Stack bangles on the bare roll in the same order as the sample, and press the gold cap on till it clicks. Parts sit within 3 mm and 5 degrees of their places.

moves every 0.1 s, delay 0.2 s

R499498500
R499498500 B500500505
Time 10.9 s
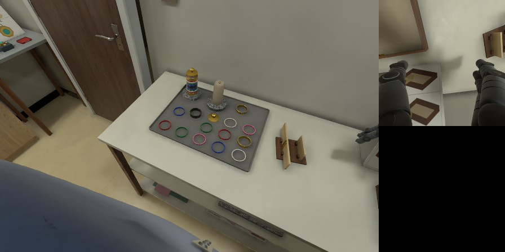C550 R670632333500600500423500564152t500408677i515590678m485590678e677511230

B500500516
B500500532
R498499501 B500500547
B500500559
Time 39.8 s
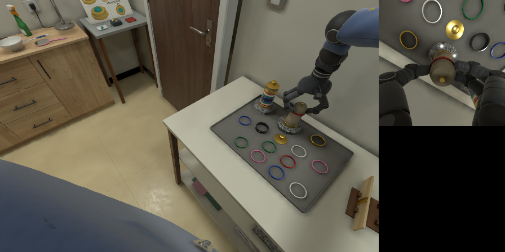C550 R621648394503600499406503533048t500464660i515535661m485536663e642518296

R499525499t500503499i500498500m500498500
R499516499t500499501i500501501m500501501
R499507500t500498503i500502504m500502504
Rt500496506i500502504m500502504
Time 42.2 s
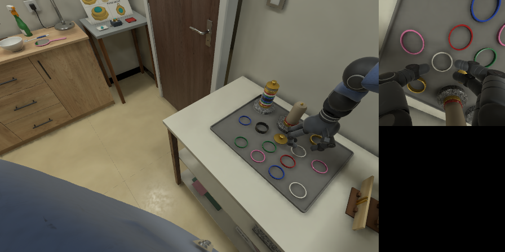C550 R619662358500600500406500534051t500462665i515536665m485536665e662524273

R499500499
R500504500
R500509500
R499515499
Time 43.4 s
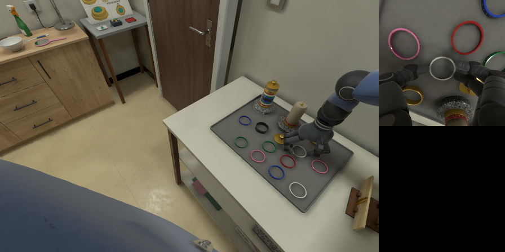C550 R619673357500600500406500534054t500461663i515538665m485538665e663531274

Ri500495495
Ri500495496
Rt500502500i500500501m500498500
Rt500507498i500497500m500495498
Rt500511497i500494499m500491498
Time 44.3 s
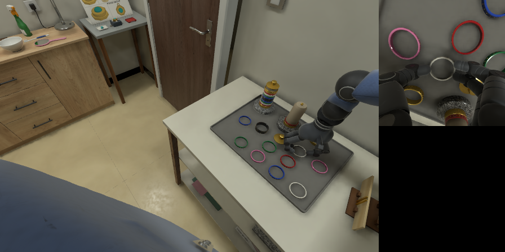C550 R620672358501600500406500534047t500465662i515534661m485535664e663531274

R499487500t500505498
R499477502t500507496i500495498m500496497
R499465508
R499456516e492475503
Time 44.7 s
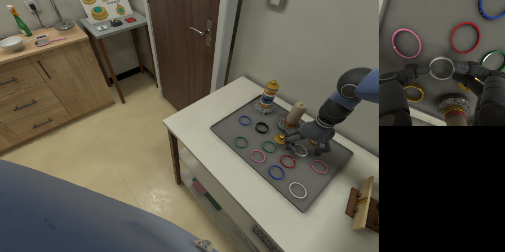C550 R619669357500600500406500534048t500463662i515533660m485535663e663529274

R499453522t500508496i500493497m500494498e487474509
R500451528499500499500e483473513
R500453531t500510496i500492497
R500457534499500499500
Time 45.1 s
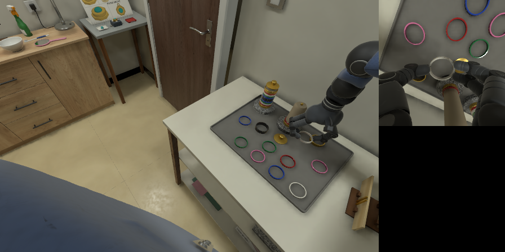C550 R620651365500600500406500534048t500463661i515533660m485535662e660519275

R500461537i500491497m500493498
R500470543499500498500t500511495
R501479545e469495533
R500493539e473502530
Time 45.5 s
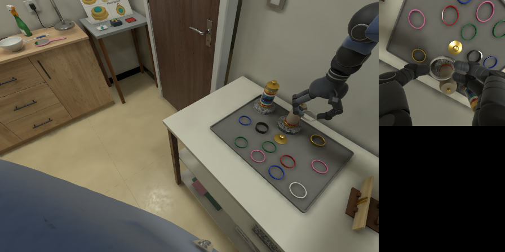C550 R620634380501600499406501534048t500463661i515533660m485535662e652510281

R500502528
R500505513
hold
R499499499
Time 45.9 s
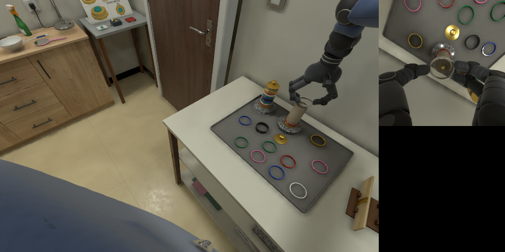C550 R621632394502600498406503534048t500463661i515533660m485535662e641509293

hold
hold
hold
R498499501
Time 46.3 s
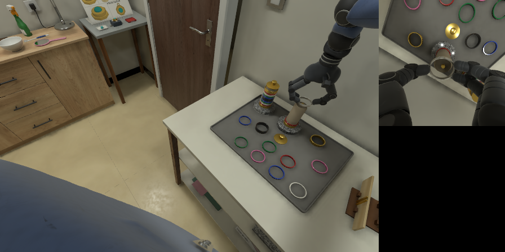C550 R621632394503600499406503534048t500463661i515533660m485535662e640510294

hold
hold
hold
R498502498
R497506497
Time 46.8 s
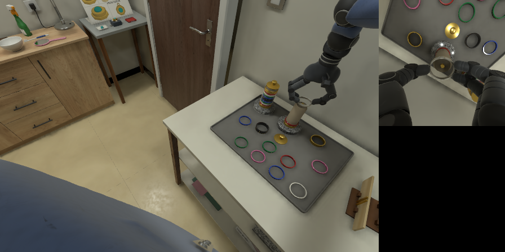C550 R621633394503600499406503534048t500463661i515533660m485535662e640510294

R497510498i500490496
R498513499
R498519500
R499525500
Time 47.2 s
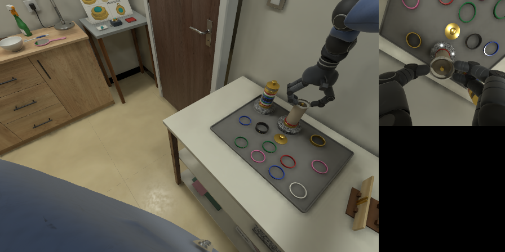C550 R621636394503600499406503534048t500463661i515533660m485535662e641511294

R499532499
R499537499e500525508
R498537500e499524508
R498531500t500508497i500492497m500495499
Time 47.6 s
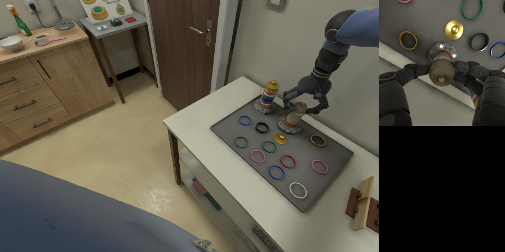C550 R621648394503600498406503534048t500463661i515533660m485535662e642518296

R499522500t500503499i500497499m500498500
R499515499t500499501i500501500m500501501
R499507499t500498504i500502502m500502504
Rt500497505i500504505
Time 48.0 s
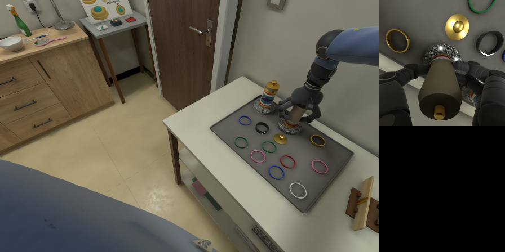C550 R621660394503600498406503534048t500463661i515533660m485535662e641527298

Rt500493509i500505507m500503507
Rt500496505i500504507m500503506
Rt500495503i500503505m500504505
Rt500500499m500502500
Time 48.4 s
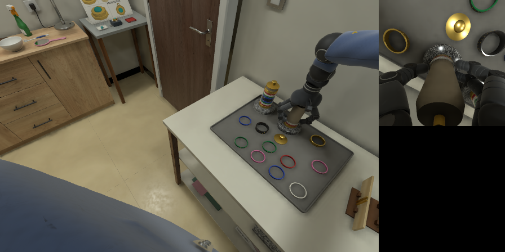C550 R621662394503600499406503534058t500457669i515538666m485539669e642528298

R498496500t500499500i500503504m500502502
R498487499t500501501i500503504m500502502
R497477496
R493469485t500500501
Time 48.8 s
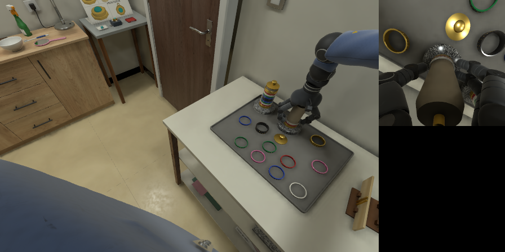C550 R620661394503600499406503534064t500456670i515542671m485542672e642528298

R485469474t500502498i500495493m500495493e511477482
R474479465t500505492e512482482
R465493462t500505494i500499498m500499498e511493486
R460507464500500501500t500504499i500499502m500499502e510504490
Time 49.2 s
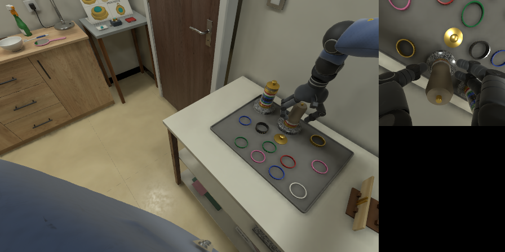C550 R617649386503600500406503534060t500457670i515540670m485540669e645520293

R458515467500500502500t500499501i500499498m500499498e508511495
R458521469t500501500i500499499m500499499e506516499
R461523472500500502500t500503501i500496498m500496498e504519502
R469522479t500500498i500500498m500500498e503520503
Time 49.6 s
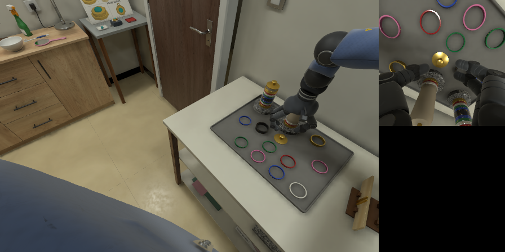C550 R601653372502600500406502534054t500461666i515538667m485538667e649519288

R479518486t500501499i500498499m500498499e500514504
R489510493t500498498i500501499m500501499e500510503
Ri500501499e502507500
hold
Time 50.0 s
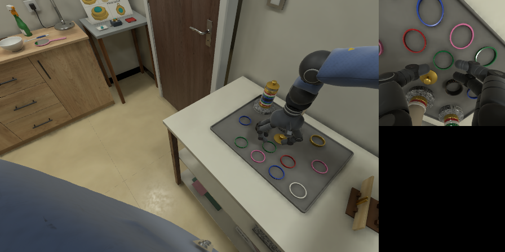C550 R590662364501600500406501534051t500462665i515537666m485536666e650525289

hold
hold
hold
R499504500
R499510501
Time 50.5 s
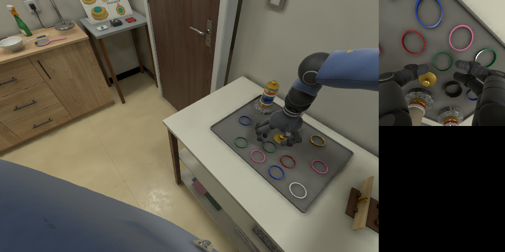C550 R589662364500600500406500534053t500461664i515538665m485537665e650526289

R499516501
R498517500e499512504
R498516499e500512503
R498512500500500500500e500509502
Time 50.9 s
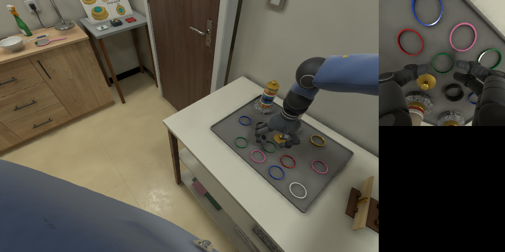C550 R590667364500600500406500534054t500461664i515538665m485537665e650529290

R499508500
R499504500
R499501500
hold
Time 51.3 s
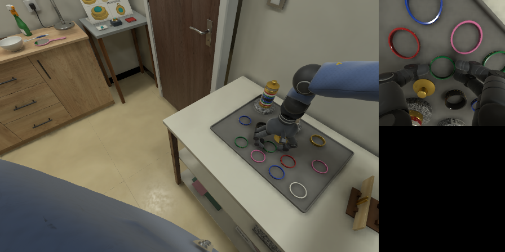C550 R589672364500600500406500534054t500461664i515538665m485537665e650532292

Rt500502497i500496495m500497495
Rt500504495i500495495m500496495
Rt500504495m500496496
Rt500499502i500501500m500501500
Rt500500503i500499500m500498500
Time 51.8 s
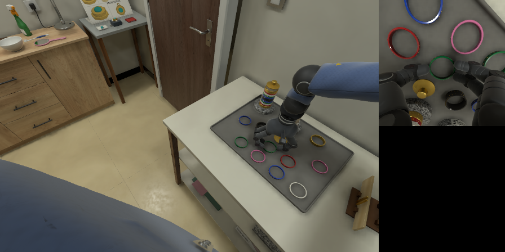C550 R589672364500600500406500534049t500463661i515534661m485535662e650532292

Rt500501503
Rt500503499i500497498m500497498
R499498500
R499496500
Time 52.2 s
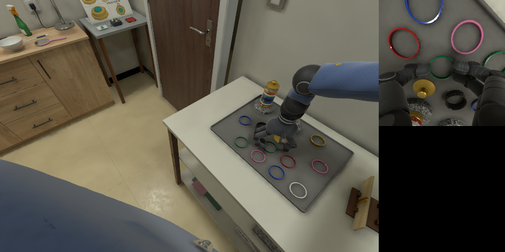C550 R589672364500600500406500534049t500463662i515534661m485534661e650532292

R499492500i500498499
R499487500t500505497i500497499m500497499
R502475503
R505463506500501500500
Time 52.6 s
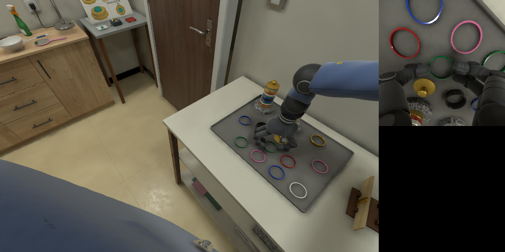C550 R589671364500600500406500534048t500463662i515533660m485534660e650532291

R512455513t500506497i500495499m500495498e499471493
R520453520499502499500
R525453526499503499500t500508497m500494498
R527456528499503499500
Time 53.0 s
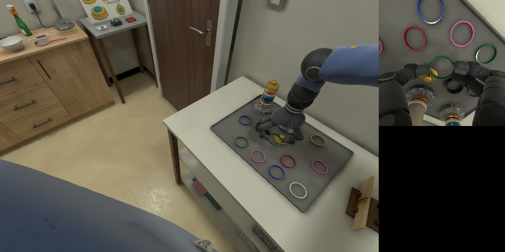C550 R592658366500600500406500535048t500463661i515534660m485534660e650523289

R530459530500503499500t500509497i500494498
R532463532500503499500e488482506
R534469534499503498500t500510496i500493498m500493498
R534477534
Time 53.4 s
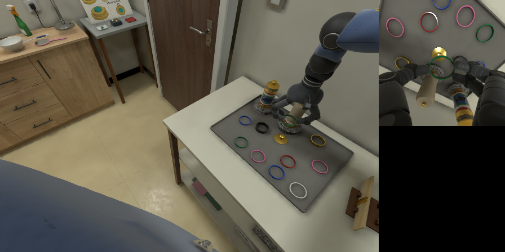C550 R604640378501600499408501539048t500463661i515534660m485534660e648513288

R528491529500501499500t500511496i500492498m500492498
R521502521501501499500
R510506510
R502502503i500491497m500491497
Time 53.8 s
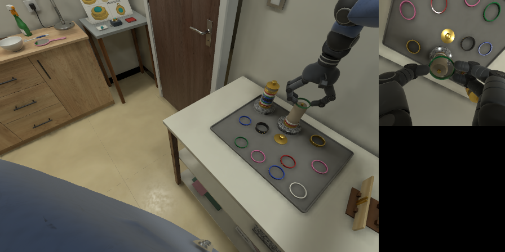C550 R618630391502600498409502541048t500463661i515534660m485534660e642509292

hold
hold
R498499500500500499500
R499500500
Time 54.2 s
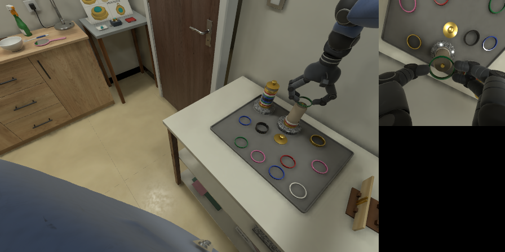C550 R621632394502600499409502542048t500463661i515534660m485534661e641511293

R498502500
R498506500
R498510500
R498514500e498510506
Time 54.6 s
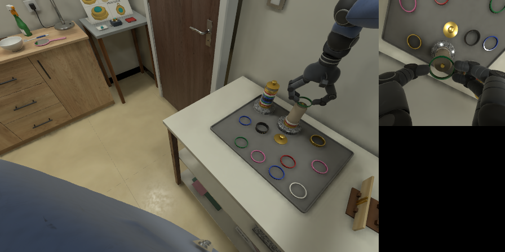C550 R621633394503600499409503542048t500463661i515534660m485534661e641511294

R498518500e498511506
R498522500
R499529500
R499535499
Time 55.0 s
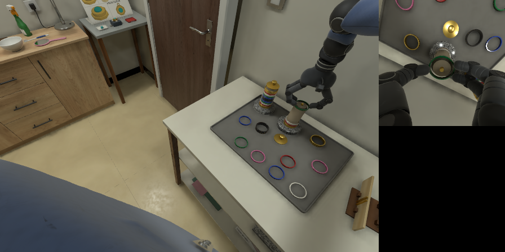C550 R621639394503600499409503542048t500463661i515534660m485534661e641514295

R498535499
R498530500t500509497i500493498m500493498
R498521500t500503499i500498499m500498499
R499514499t500499501i500501500m500501501
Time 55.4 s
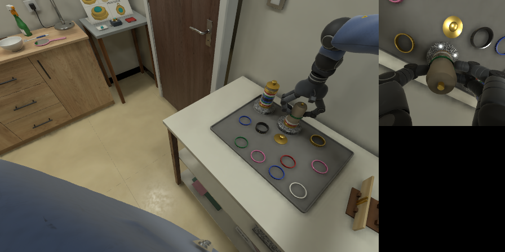C550 R621653394503600498409503542048t500463661i515534660m485534661e642523297

R499505500t500498504i500502502m500502504
Rt500497505i500504504m500504506
Rt500493509i500505507m500504507
Rt500495506i500504507m500504506
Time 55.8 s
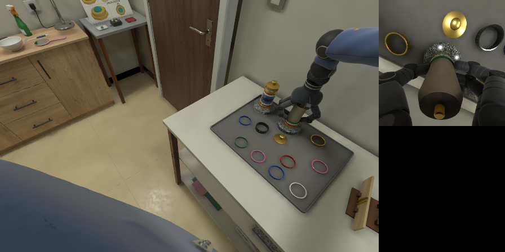C550 R621660394503600499409503542050t500462662i515534661m485535662e642528298

R499499499t500499501i500503505
Rt500498500m500501501
R499494499t500499502i500503505m500503504e497496502
R498485499t500500502
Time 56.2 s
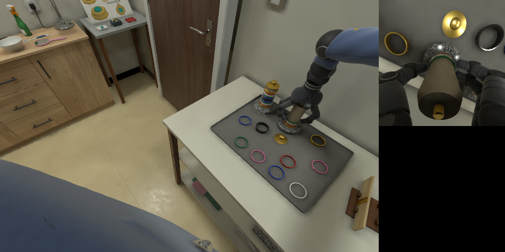C550 R621660394503600499409503542061t500456670i515540669m485541670e642528298

R494481492
R488485478
R482494465t500505494i500495492m500495492
R478500457500500501500t500505492
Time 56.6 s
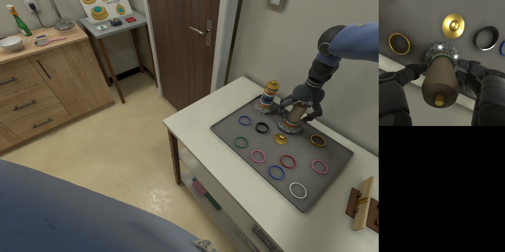C550 R620655393503600499409503542065t500456672i515544673m485544674e642524297

R474505453t500503494i500497495m500497495e519500479
R473506452t500502500i500500502m500500502e517499480
R472507452t500498502i500499499m500499499e517504481
R472508452499500502500t500500501i500499499m500499499e517506481
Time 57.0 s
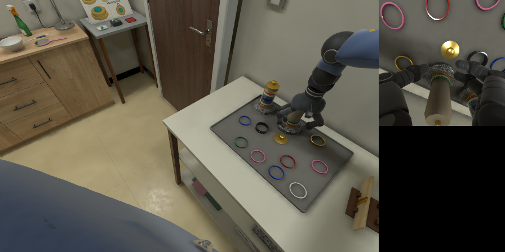C550 R612655377503600500409503542055t500461665i515538666m485538666e651522288

R473509452t500503501i500495497m500495497e515507483
R473509452t500501498i500500499m500500499e514507484
R473510453500500501500t500502499i500499500m500499500e512508486
R474511454t500498498i500502500m500502500e511510488
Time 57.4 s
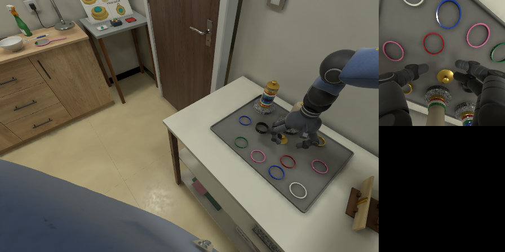C550 R601658357502600500409502542053t500461666i515537666m485537666e657522280

R477511460e509510491
R482511470499500501500m500501499e506511495
R489508482
R495503493
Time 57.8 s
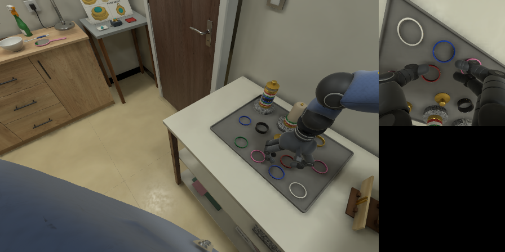C550 R591663338501600501409501542053t500461664i515537666m485537666e661526276

R497500498
hold
hold
R499499500
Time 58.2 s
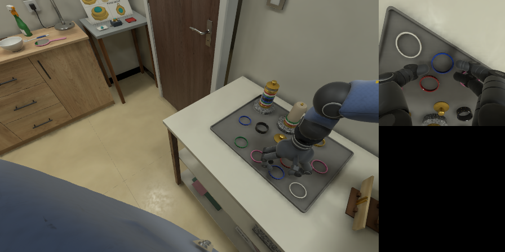C550 R588666333500600500409500542054t500461664i515538665m485537665e662527275

R499500500
R499506500
R499512500
R499514500
R499511500
R499508500
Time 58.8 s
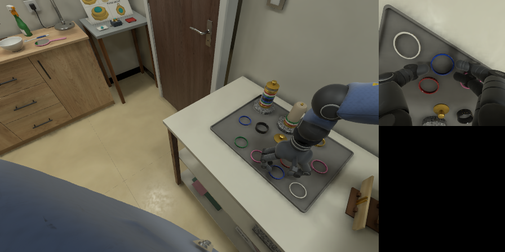C550 R588668333500600500409500542054t500461664i515538665m485537665e662530276

R499505500
hold
hold
Rt500502497i500496494m500496495
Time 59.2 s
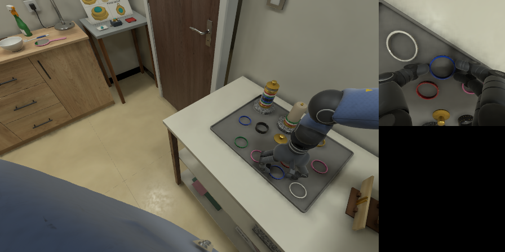C550 R588672333500600500409500542054t500461664i515538665m485537665e662533276

Rt500505495m500495495
Ri500496496
Rt500499502i500501500m500501500
R499499499t500501503i500498500m500498500
hold
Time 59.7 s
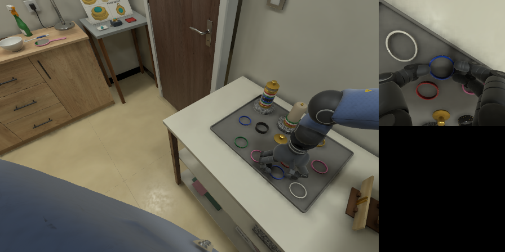C550 R588673333500600500409500542047t500464659i515534660m485534661e662533276

Rt500503499i500497498m500497498
R499498500
R499496500i500497499
R499492500
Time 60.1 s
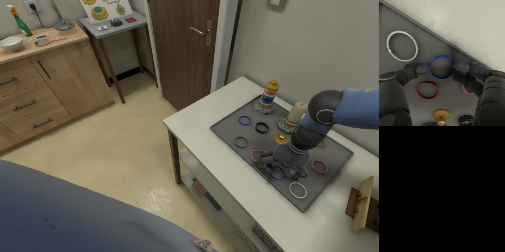C550 R588672333500600500409500542049t500463662i515534660m485535661e662533276

R499488501t500504498i500497499m500496499e502491496
R501477505e501485495
R504468510500501500500t500506497i500496499e499477494
R510463521500502500500
